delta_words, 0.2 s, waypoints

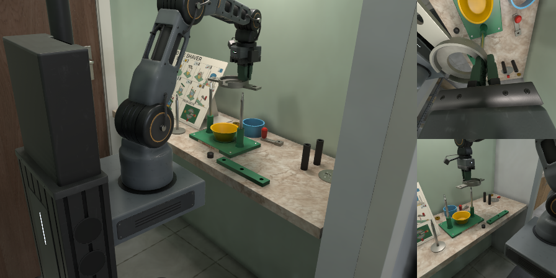R 132 318 1276, 0 100 -1, 81 0 59, 8. Base. Camera 591, 1 40 92, 100 -2 0

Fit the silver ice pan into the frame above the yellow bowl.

R left 16 down 6 away 32 cw 7 close 8 B500500500
